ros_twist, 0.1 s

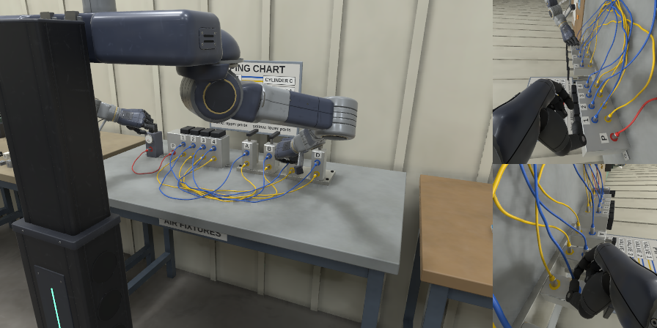R 683 -190 932, 76 1 -64, -1 100 1, 0, tips 18 38 105, 20 51 106, 7 45 63, -10 43 56, -22 42 51. L 570 353 1013, 77 -13 -63, 0 98 -21, 12, tips 17 -28 107, 18 -66 108, 6 -44 74, -10 -40 66, -22 -39 59. Base. Camera -538 -563 1366, 86 39 -33, 41 -91 0

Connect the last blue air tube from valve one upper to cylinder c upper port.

right_twist: {linear: {x: -0.017, y: 0.000, z: -0.002}, angular: {x: 0.00, y: 0.00, z: 0.00}}
right_gripper: {position: 0.000}
right_thumb: {thumb_x: -0.020, thumb_y: -0.130, thumb_z: 0.040}
right_index: {index_x: -0.030, index_y: 0.141, index_z: 0.040}
right_middle: {middle_x: 0.008, middle_y: 0.020, middle_z: 0.017}
right_ring: {ring_x: -0.001, ring_y: 0.005, ring_z: 0.029}
right_little: {little_x: 0.010, little_y: -0.030, little_z: 0.030}
left_twist: {linear: {x: 0.000, y: 0.000, z: 0.000}, angular: {x: 0.00, y: 0.00, z: 0.00}}
left_gripper: {position: 0.012}
left_thumb: {thumb_x: 0.000, thumb_y: 0.000, thumb_z: 0.000}
left_index: {index_x: 0.000, index_y: 0.000, index_z: 0.000}
left_middle: {middle_x: 0.000, middle_y: 0.000, middle_z: 0.000}
left_ring: {ring_x: 0.000, ring_y: 0.000, ring_z: 0.000}
left_little: {little_x: 0.000, little_y: 0.000, little_z: 0.000}
cmd_vel: {linear: {x: 0.000, y: 0.000}, angular: {z: 0.00}}
